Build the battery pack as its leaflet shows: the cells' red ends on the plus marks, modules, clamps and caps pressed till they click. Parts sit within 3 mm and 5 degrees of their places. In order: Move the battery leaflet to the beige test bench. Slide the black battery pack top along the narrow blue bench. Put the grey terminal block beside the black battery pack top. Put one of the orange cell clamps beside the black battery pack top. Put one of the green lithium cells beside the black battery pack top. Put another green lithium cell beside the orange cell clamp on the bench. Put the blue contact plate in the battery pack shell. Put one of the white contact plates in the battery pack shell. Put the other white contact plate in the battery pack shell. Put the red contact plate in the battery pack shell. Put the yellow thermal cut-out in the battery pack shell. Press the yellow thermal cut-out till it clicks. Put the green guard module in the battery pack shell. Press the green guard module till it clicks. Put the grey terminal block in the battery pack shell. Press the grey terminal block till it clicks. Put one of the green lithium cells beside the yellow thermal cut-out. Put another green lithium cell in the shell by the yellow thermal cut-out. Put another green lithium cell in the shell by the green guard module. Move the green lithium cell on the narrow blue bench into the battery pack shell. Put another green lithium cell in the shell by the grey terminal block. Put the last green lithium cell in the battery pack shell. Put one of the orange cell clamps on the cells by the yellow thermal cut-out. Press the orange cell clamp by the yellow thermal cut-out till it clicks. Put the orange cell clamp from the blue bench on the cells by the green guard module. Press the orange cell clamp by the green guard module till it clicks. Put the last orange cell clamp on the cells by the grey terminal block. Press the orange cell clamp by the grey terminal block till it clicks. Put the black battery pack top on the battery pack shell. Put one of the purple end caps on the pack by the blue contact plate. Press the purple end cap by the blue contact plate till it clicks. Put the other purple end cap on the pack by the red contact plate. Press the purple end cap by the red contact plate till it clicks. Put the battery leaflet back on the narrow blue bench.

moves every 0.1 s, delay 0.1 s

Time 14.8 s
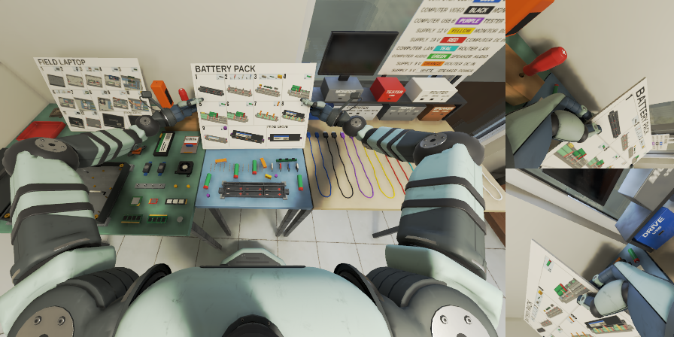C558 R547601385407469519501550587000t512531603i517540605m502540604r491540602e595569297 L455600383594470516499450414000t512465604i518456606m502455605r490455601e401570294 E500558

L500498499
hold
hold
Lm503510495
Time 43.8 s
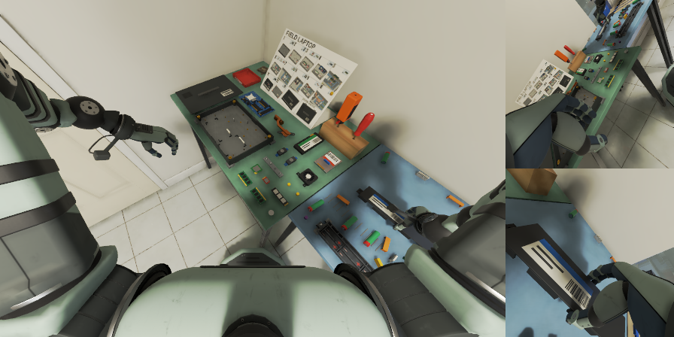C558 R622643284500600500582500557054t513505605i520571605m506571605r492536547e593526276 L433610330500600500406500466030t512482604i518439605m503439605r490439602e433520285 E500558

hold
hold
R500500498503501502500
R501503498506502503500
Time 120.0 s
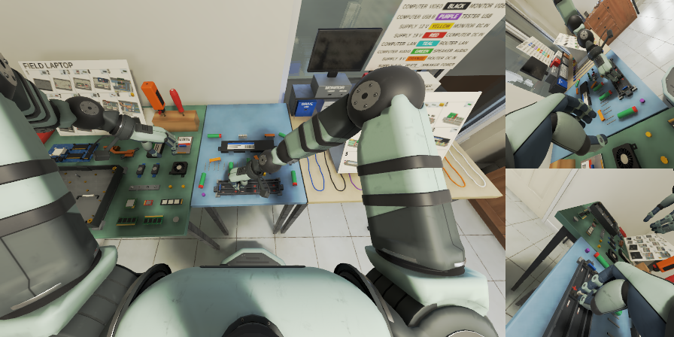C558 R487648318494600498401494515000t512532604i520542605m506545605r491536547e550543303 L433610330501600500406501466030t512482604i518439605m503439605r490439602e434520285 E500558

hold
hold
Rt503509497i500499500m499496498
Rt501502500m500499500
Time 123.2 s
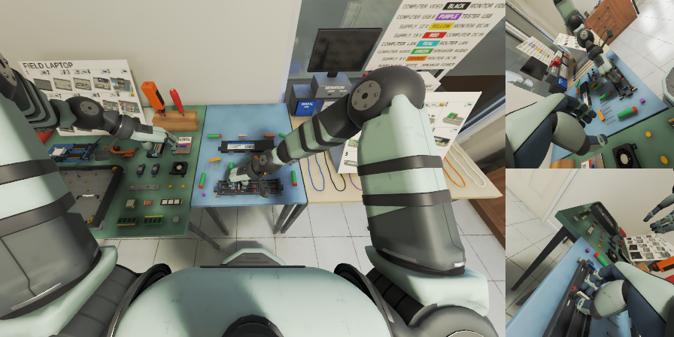C558 R487648318494600498401494515013t513526604i520552605m506552605r492534555e550543303 L433610330501600500406501466030t512482604i518439605m503439605r490439602e434520285 E500558

hold
hold
Rt500498501
hold
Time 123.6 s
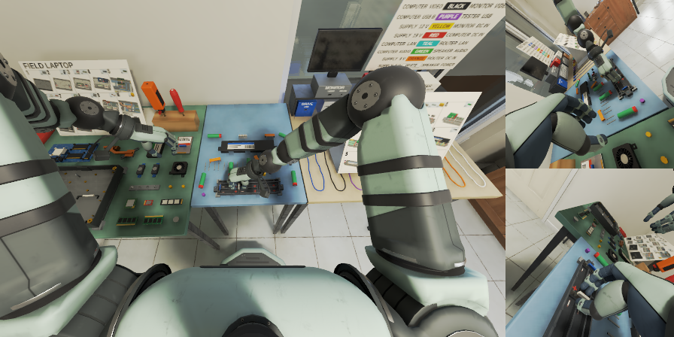C558 R487648318494600498401494515013t512526604i520552605m506552605r492534555e550543303 L433610330501600500406501466030t512482604i518439605m503439605r490439602e434520285 E500558

R501496499
R501488499
R505480504
R515477514500498500500t500501500
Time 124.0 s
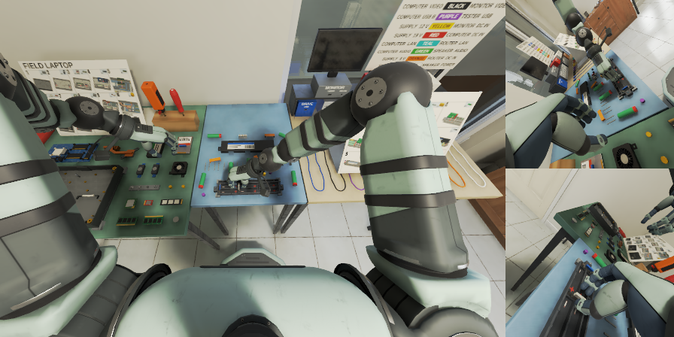C558 R487645318494600498401494515015t512524605i520552605m506552605r492534555e550541302 L433610330501600500406501466030t512482604i518439605m503439605r490439602e434520285 E500558

R526481525501495499500t500503500
R535490534501494498500
R540496540501493498500
R542499541500492498500
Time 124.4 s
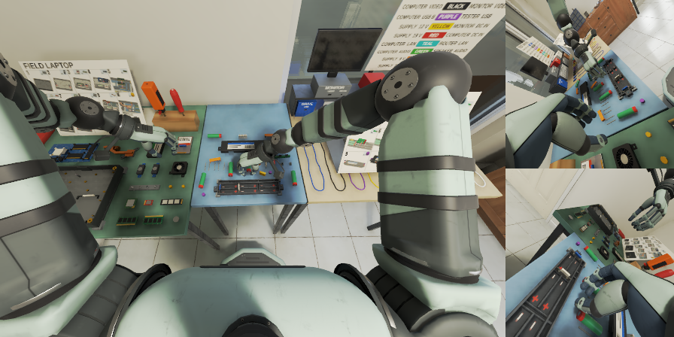C558 R498639331496600499400496509013t512527605i520552605m506552605r492534555e557538300 L433610330501600500406501466030t512482604i518439605m503439605r490439602e434520285 E500558

R539501537500493498500
R532503530501495498500
R522505521501496498500
R510509510
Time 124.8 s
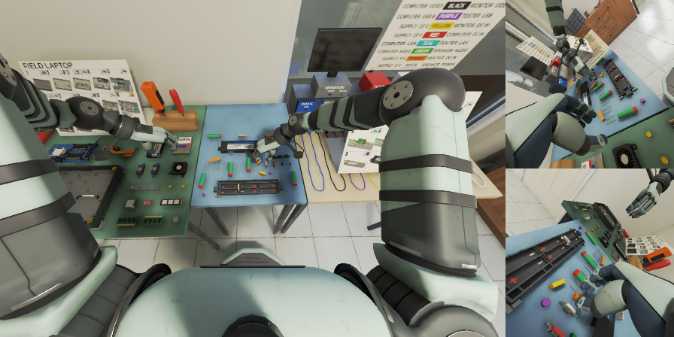C558 R513640345499600499400499500012t513527605i520552605m506552605r492534555e563544302 L433610330501600500406501466030t512482604i518439605m503439605r490439602e433520285 E500558

R503511502
hold
hold
hold
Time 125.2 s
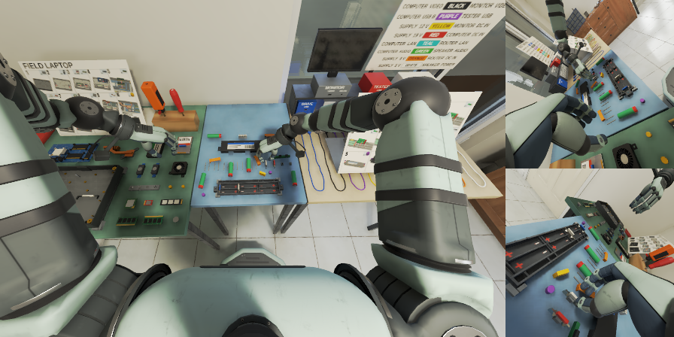C558 R515644347499600499400499498012t513527605i520552605m506552605r492534555e563548304 L433610330501600500406501466030t512482604i518439605m503439605r490439602e433520285 E500558

R500506499t500498500i500502500m500502500
R500512499
R500515499
R500513499
hold
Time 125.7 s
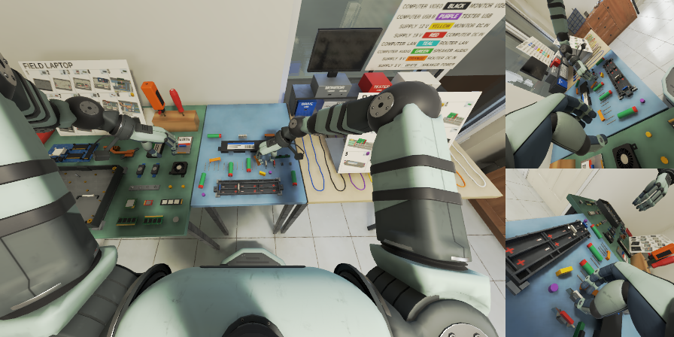C558 R514648347499600499400499499015t512525605i520553605m506553605r492534555e563551305 L433610330501600500406501466030t512482604i518439605m503439605r490439602e433520285 E500558

R501502499
hold
hold
R500499499t500503500i500498500m500499500
Rt500507500i500495500m500495500
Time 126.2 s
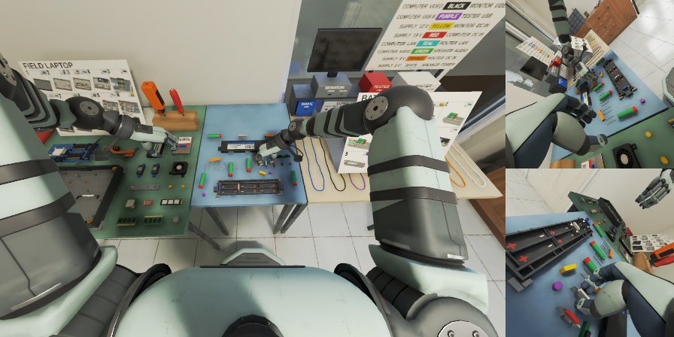C558 R514650347499600499400499499016t512525605i520554605m506553605r492534555e562552306 L433610330501600500406501466030t512482604i518439605m503439605r490439602e433520285 E500558

hold
Rt500506500i500495500m500495500
Rt500506500i500495500m500495500
Rt500505499i500495500m500495500
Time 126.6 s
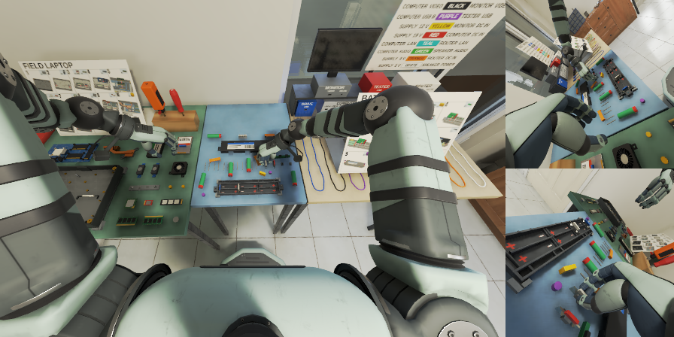C558 R514650347499600499400499499005t512531605i520549605m506549605r492534555e562552306 L433610330501600500406501466030t512482604i518439605m503439605r490439602e433520285 E500558

Rt500501499i500494500m500495500
Rt501507498i499497499m499498499
Rt501513496i499496498m499497498r500500498
Rt502518494i498495497m499496497
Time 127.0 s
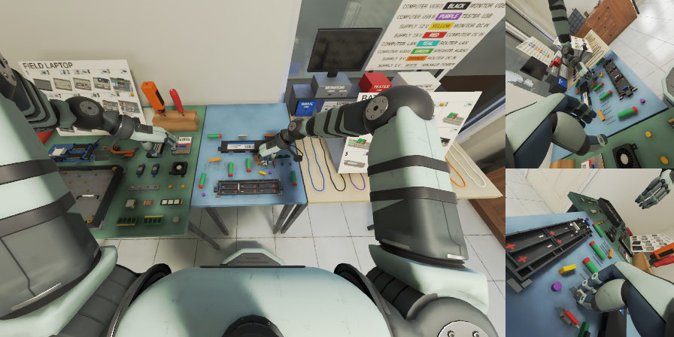C558 R514650347499600499400499499001t512532605i520545606m506545606r492534555e562552306 L433610330501600500406501466030t512482604i518439605m503439605r490439602e433520285 E500558

R501499499t502516494m500495497r500500497
R500494499
R500488499t502514495i499493497m500494497r500500498
R500481497r500500498
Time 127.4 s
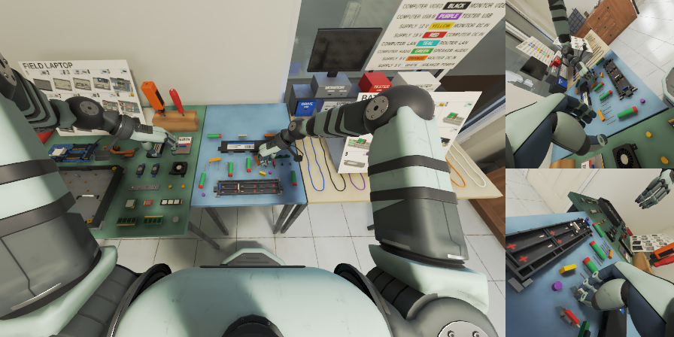C558 R514649347499600499400499499000t513535605i520546606m506547605r492534552e562552306 L433610330501600500406501466030t512482604i518439605m503439605r490439602e433520285 E500558

R499478493
R494481478r500500498
R489486462
R486493451r500500498e498476488
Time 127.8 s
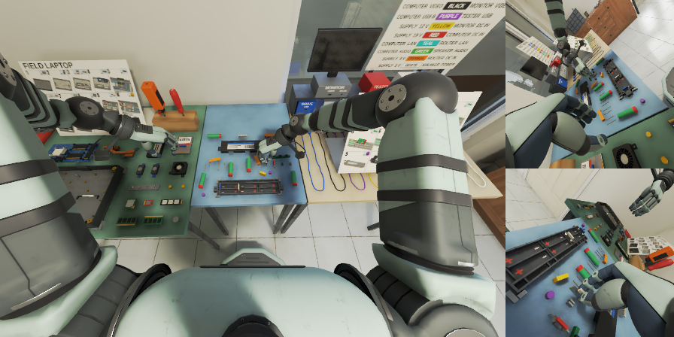C558 R513641343499600500400499499000t512534605i520546605m506547605r492534550e562544302 L433610330501600500406501466030t512482604i518439605m503439605r490439602e433520284 E500558

R485498449
R488502456
R491505466m499493496r500501499
R495509481
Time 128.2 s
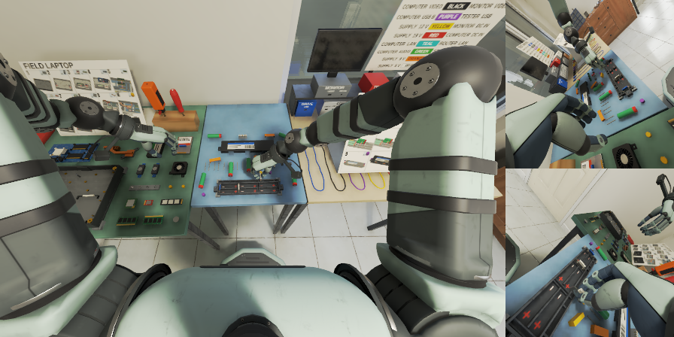C558 R507640324500600500400500498000t513534605i520546605m506547605r492534549e561535298 L433610330501600500406501466030t512482604i518439605m503439605r490439602e433520285 E500558

R498511492
R501508498
Rr500501499
hold
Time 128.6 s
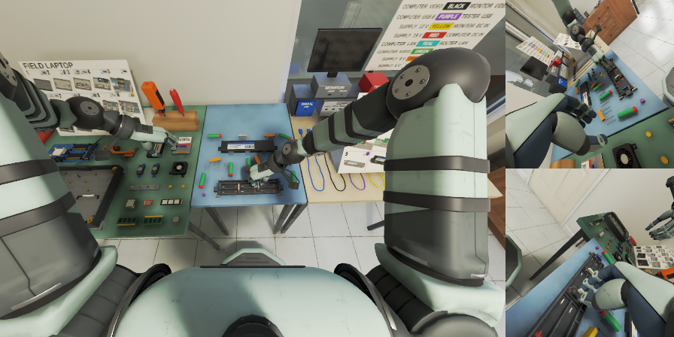C558 R506644319500600500400500498000t513534605i520546605m506546605r492535548e559536299 L433610330501600500406501466030t512482604i518439605m503439605r490439602e433520285 E500558

R500499499
R500499499500500501500
R500500500501500504500
R502501500501500507500
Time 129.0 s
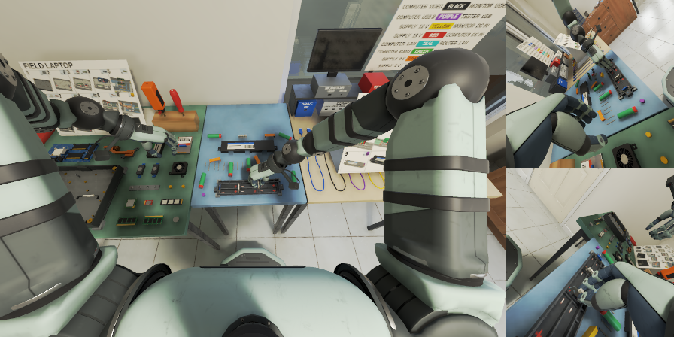C558 R506644319499600500400499498000t513534605i520546605m506546605r492536547e560536299 L433610330501600500406501466030t512482604i518439605m503439605r490439602e433520285 E500558

R502502499501501508500
R502503499502501507500
R501502499501501504500
R501500499
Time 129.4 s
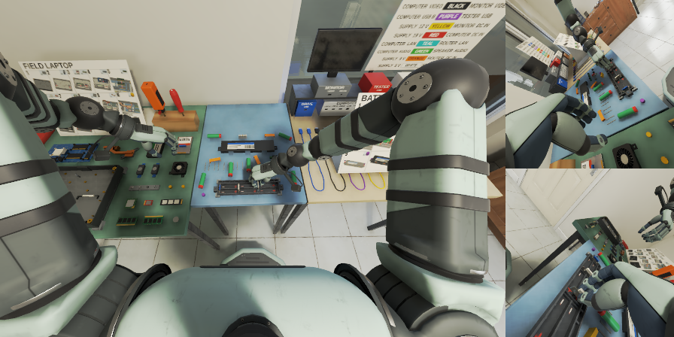C558 R506645319489599501401489499000t513534605i520546605m506546605r492536547e565540301 L433610330501600500406501466030t512482604i518439605m503439605r490439602e433520285 E500558

hold
hold
R501500499501500499500
R501502499501500498500
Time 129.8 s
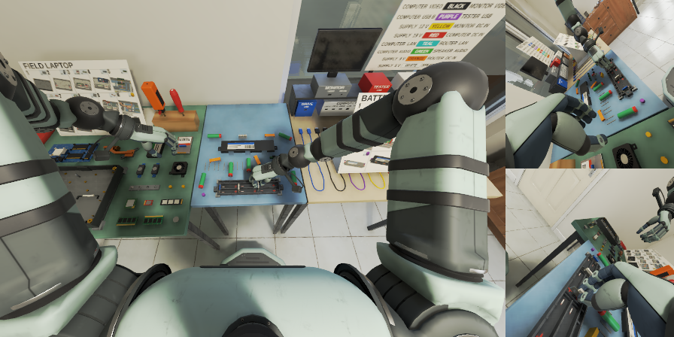C558 R506645319488599502401488499000t513534605i520546605m506546605r492536547e566541301 L433610330501600500406501466030t512482604i518439605m503439605r490439602e433520285 E500558

R501504499
R500506499
R500508499
R501507499
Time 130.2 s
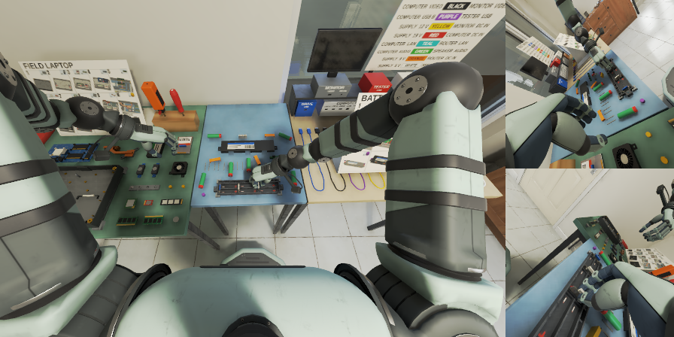C558 R506647319490599502401490499000t513534605i520546605m506546605r492536547e565541301 L433610330501600500406501466030t512482604i518439605m503439605r490439602e433520285 E500558

R501504499
hold
hold
hold
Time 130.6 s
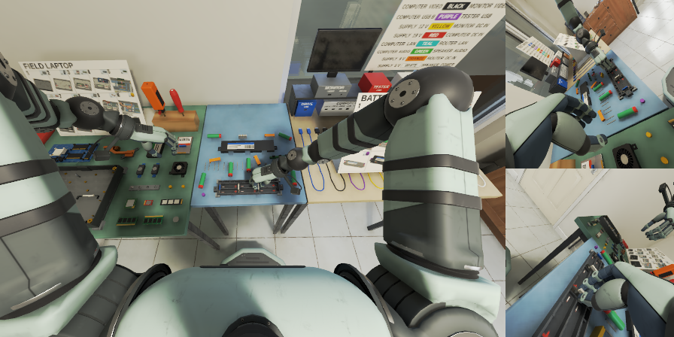C558 R506648319490599502401490499000t512534605i520546605m506546605r492536547e564543302 L433610330501600500406501466030t512482604i518439605m503439605r490439602e433520285 E500558

hold
hold
hold
hold
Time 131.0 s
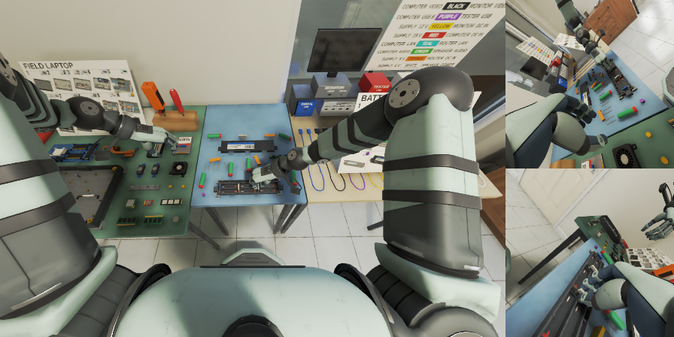C558 R506648319490599502401490499000t512534605i520546605m506546605r492536547e564543302 L433610330501600500406501466030t512482604i518439605m503439605r490439602e433520285 E500558

hold
hold
hold
hold
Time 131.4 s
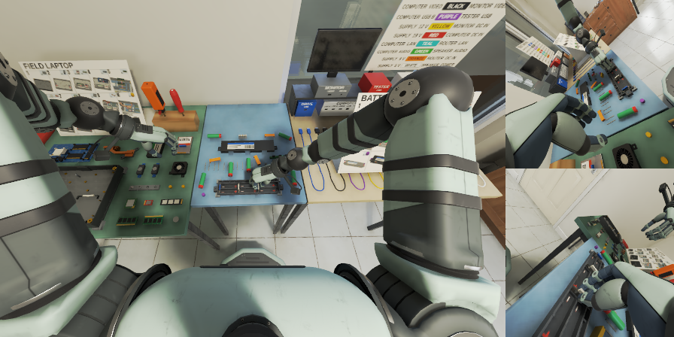C558 R506648319490599502401490499000t512534605i520546605m506546605r492536547e564543302 L433610330501600500406501466030t512482604i518439605m503439605r490439602e433520285 E500558

hold
hold
hold
Rt502510496i499495498m499496498
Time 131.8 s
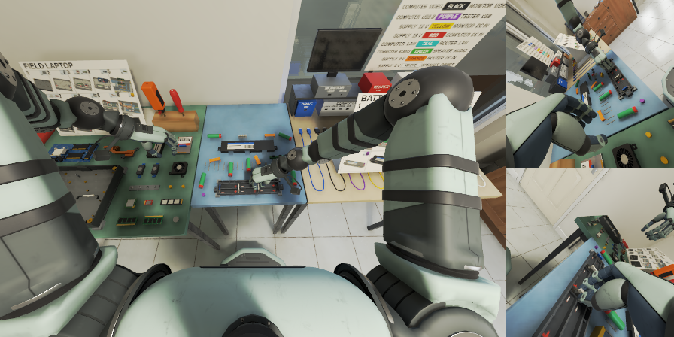C558 R506648319490599502401490499000t512534605i520546605m506546605r492536547e564543302 L433610330501600500406501466030t512482604i518439605m503439605r490439602e433520285 E500558

Rt500503499i500499499m500499499
Rt500499500i500501500m500501500
hold
Rt500499500
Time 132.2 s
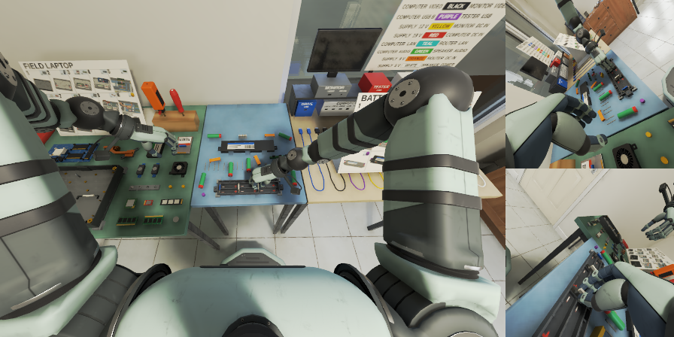C558 R506648319490599502401490499001t513534605i521547605m506548605r492536547e564543302 L433610330501600500406501466030t512482604i518439605m503439605r490439602e433520285 E500558

Rt500498500i500501500m500501500
Rt500496500i500503500m500503500
Rt500491500i500506500m500506500r500499503
Rt500490500i499505500r500498505
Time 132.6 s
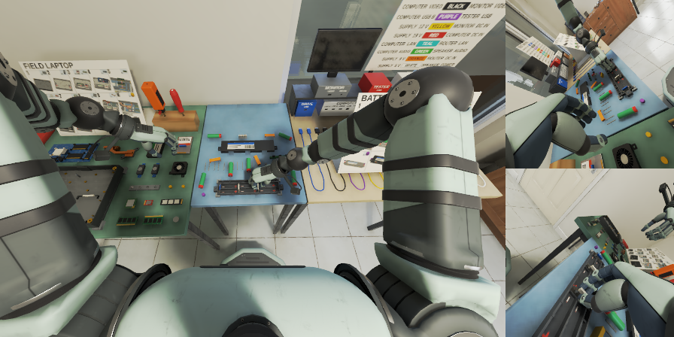C558 R506648319490599502401490499004t512533604i521549606m506549605r492536547e564543302 L433610330501600500406501466030t512482604i518439605m503439605r490439602e433520285 E500558

Rt500490500i499502500m500502500r500498505
Ri500499500m499499500r500499505
Rt500494501i500498500m499498500
Rr500500503
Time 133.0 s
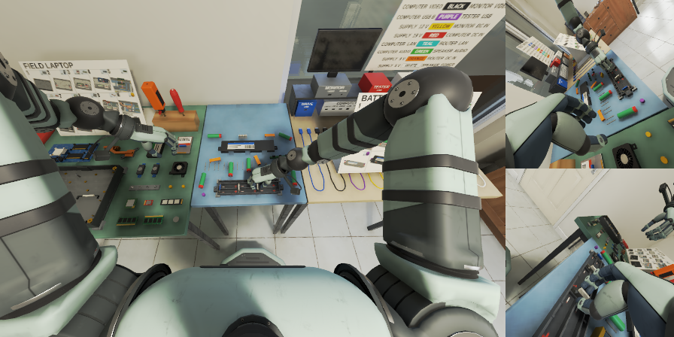C558 R506649319490599502401490499014t513526603i520553606m506553605r492533553e564543302 L433610330501600500406501466030t512482604i518439605m503439605r490439602e434520285 E500558

Rm500499500
hold
hold
Rt500497502
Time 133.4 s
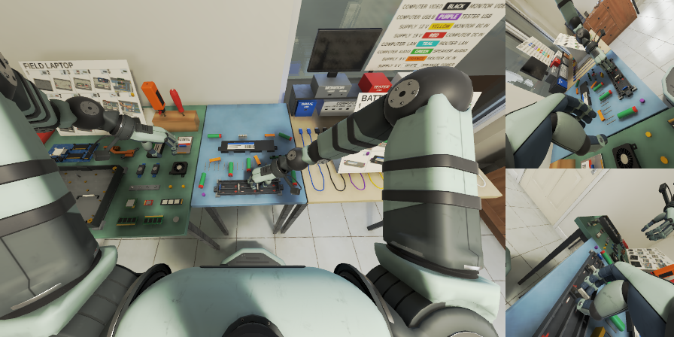C558 R506648319490599502401490499013t513526604i520551606m505552605r492533555e564543302 L433610330501600500406501466030t512482604i518439605m503439605r490439602e434520285 E500558

hold
hold
hold
Rt500497501
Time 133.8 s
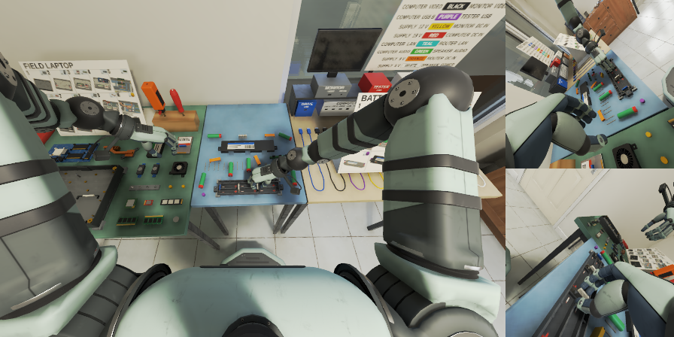C558 R506648319490599502401490499013t513526605i520551606m505552605r492533555e564543302 L433610330501600500406501466030t512482604i518439605m503439605r490439602e433520285 E500558

hold
hold
hold
Rt499497500
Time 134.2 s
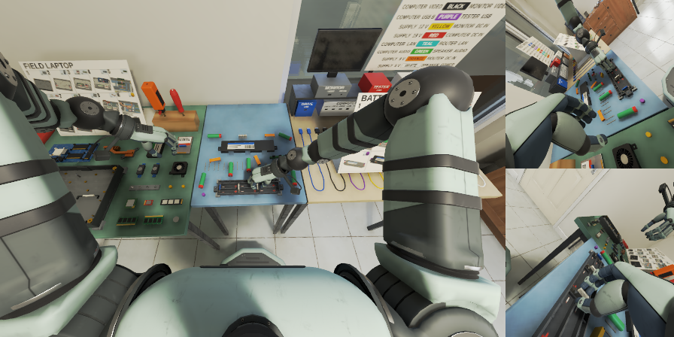C558 R506648319490599502401490499012t513527605i520551606m505552605r492533555e564543302 L433610330501600500406501466030t512482604i518439605m503439605r490439602e433520285 E500558

hold
hold
hold
hold
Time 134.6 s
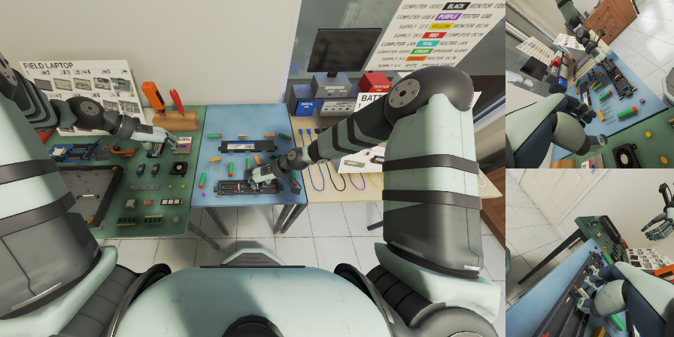C558 R506648319490599502401490499012t513527604i520551606m505552605r492533555e564543302 L433610330501600500406501466030t512482604i518439605m503439605r490439602e433520285 E500558

Rt499498501
hold
hold
hold
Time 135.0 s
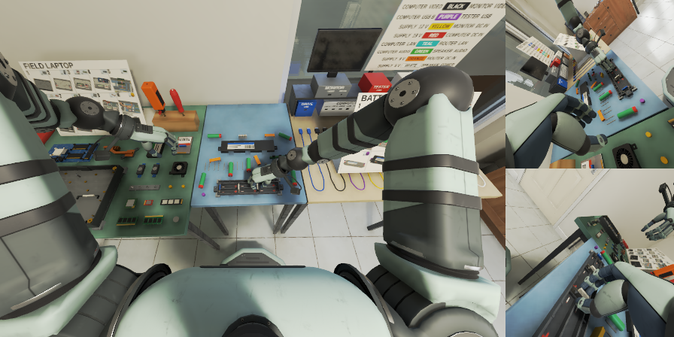C558 R506648319490599502401490499012t513527605i520551606m505552605r492533555e564543302 L433610330501600500406501466030t512482604i518439605m503439605r490439602e433520285 E500558

hold
hold
Rt499498500
hold
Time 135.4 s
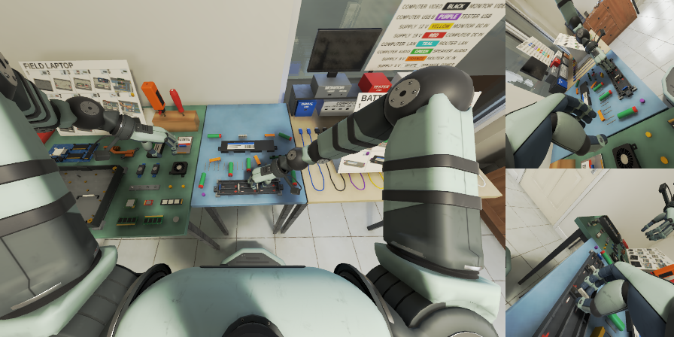C558 R506648319490599502401490499012t513527605i520551606m505552605r492533555e564543302 L433610330501600500406501466030t512482604i518439605m503439605r490439602e433520285 E500558

hold
hold
hold
hold
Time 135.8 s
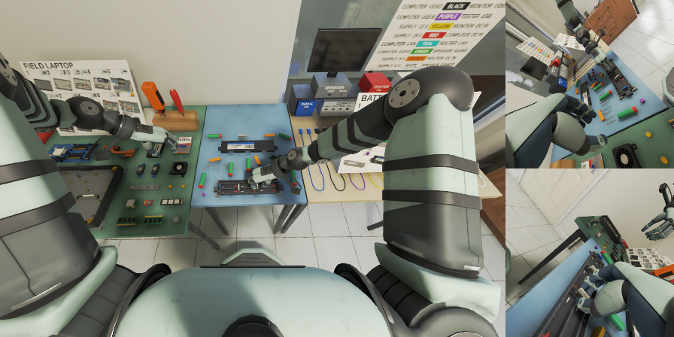C558 R506648319490599502401490499012t513527604i520551606m505552605r492533555e564543302 L433610330501600500406501466030t512482604i518439605m503439605r490439602e433520285 E500558

hold
hold
Lt501501500i500498500
Lt500507501i500491501m500496501r500505498
